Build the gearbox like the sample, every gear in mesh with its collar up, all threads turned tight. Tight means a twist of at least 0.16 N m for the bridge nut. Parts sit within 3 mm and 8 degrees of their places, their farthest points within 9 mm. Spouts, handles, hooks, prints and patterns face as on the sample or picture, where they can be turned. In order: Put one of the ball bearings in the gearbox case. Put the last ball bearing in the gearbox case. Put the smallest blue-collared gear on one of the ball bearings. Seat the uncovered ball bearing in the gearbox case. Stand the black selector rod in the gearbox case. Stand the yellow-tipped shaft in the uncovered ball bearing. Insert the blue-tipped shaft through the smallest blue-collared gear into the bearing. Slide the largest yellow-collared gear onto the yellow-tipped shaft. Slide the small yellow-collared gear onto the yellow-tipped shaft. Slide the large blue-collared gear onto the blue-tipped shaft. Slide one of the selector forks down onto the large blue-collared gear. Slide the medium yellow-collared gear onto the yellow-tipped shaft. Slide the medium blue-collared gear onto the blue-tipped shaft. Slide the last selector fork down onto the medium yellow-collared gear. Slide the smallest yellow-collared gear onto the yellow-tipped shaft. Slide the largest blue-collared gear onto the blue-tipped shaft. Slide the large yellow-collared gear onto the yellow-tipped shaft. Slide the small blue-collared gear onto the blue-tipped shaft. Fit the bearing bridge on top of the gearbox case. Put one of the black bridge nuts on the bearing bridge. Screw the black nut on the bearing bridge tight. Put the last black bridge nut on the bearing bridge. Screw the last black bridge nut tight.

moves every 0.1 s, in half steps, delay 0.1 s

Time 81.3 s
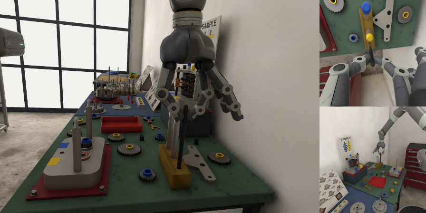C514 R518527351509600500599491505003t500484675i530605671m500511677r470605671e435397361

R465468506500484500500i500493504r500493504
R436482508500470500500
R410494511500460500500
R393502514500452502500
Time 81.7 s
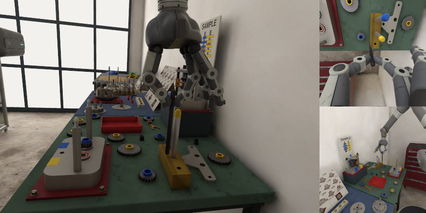C514 R507520353510599501597490521003t500484675i530598676m500511677r470598676e427390361

R387506516500448502500
R387506516502448502500
R385506513502448502500
R387506514500448502500
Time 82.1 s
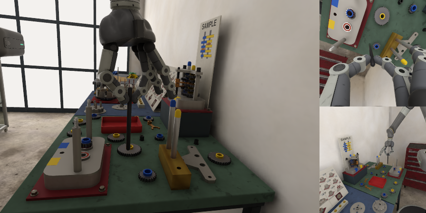C514 R482522356508600505581490557003t500484675i530597676m500511677r470597676e412380359

R387506516500448502500
R391506516502450502500
R402506511502456502500
R418506510500462502500
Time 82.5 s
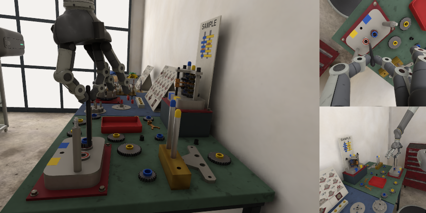C514 R458523360506600508553490584003t500484675i530597676m500511677r470597676e398374359

R445506507500474502500
R469508504502486502500
R488508500
R498508500
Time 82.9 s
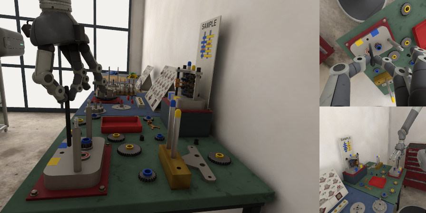C514 R447525361504600509537490592003t500484675i530597676m500511677r470597676e392372360

hold
hold
R500500500
hold
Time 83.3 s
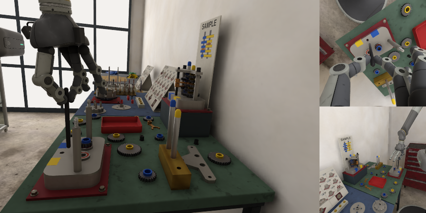C514 R447526361503600509538490592003t500484675i530597676m500511677r470597676e393372359

R498500500
R488500498
R480504497
R482510498
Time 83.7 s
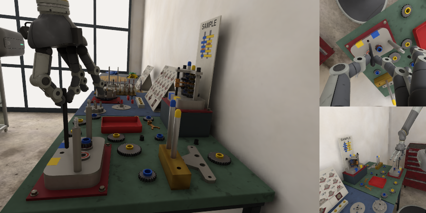C514 R445526361503600509538491592003t500484675i530597676m500511677r470597676e393372359

R488514496
R494516497
R498514500
R500512502498498500500
